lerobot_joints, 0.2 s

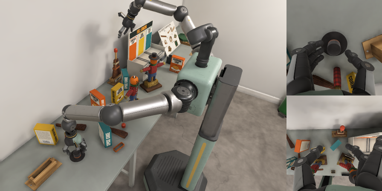R joints 135 21 -122 64 -75 29 -140, 714 -223 483, 42 3 -91, 4 -100 -2, 62, tips 0 -41 145, 23 102 129, 0 39 147, -23 102 129. L joints 96 56 -125 65 -65 15 -21, 554 538 50, -1 0 -100, 54 84 -1, 58, tips 0 39 145, 23 -37 147, 0 -36 147, -23 -37 147. Torso joints 728. Base. Camera -85 1009 1095, 33 -70 -63, -88 -47 6
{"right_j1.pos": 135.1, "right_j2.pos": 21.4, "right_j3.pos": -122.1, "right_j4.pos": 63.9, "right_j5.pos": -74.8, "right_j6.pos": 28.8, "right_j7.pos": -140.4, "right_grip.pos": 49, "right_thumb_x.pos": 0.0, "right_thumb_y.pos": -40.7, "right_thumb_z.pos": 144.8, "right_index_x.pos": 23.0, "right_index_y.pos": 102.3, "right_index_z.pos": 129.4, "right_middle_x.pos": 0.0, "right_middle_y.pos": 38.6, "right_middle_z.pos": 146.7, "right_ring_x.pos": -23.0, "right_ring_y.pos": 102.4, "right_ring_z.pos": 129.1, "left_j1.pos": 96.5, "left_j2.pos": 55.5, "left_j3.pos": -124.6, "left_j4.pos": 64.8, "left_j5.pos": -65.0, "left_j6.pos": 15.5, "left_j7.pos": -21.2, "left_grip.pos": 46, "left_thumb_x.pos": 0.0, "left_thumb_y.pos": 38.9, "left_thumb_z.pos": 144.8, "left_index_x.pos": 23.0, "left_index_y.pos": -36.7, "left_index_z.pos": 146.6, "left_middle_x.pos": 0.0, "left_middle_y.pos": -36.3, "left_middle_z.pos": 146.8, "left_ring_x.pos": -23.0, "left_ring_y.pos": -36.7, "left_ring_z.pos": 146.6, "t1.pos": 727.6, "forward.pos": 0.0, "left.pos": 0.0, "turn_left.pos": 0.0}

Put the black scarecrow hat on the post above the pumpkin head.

{"right_j1.pos": 135.1, "right_j2.pos": 21.6, "right_j3.pos": -122.1, "right_j4.pos": 64.1, "right_j5.pos": -74.7, "right_j6.pos": 28.7, "right_j7.pos": -140.3, "right_grip.pos": 49, "right_thumb_x.pos": 0.0, "right_thumb_y.pos": -40.7, "right_thumb_z.pos": 144.8, "right_index_x.pos": 23.0, "right_index_y.pos": 102.2, "right_index_z.pos": 129.5, "right_middle_x.pos": 0.0, "right_middle_y.pos": 38.9, "right_middle_z.pos": 146.7, "right_ring_x.pos": -23.0, "right_ring_y.pos": 102.2, "right_ring_z.pos": 129.6, "left_j1.pos": 93.0, "left_j2.pos": 55.4, "left_j3.pos": -122.0, "left_j4.pos": 63.4, "left_j5.pos": -64.2, "left_j6.pos": 14.3, "left_j7.pos": -22.0, "left_grip.pos": 31, "left_thumb_x.pos": 0.0, "left_thumb_y.pos": 27.9, "left_thumb_z.pos": 144.8, "left_index_x.pos": 23.0, "left_index_y.pos": -25.7, "left_index_z.pos": 146.6, "left_middle_x.pos": 0.0, "left_middle_y.pos": -25.3, "left_middle_z.pos": 146.8, "left_ring_x.pos": -23.0, "left_ring_y.pos": -25.7, "left_ring_z.pos": 146.6, "t1.pos": 728.2, "forward.pos": -0.1, "left.pos": 0.1, "turn_left.pos": 0.0}
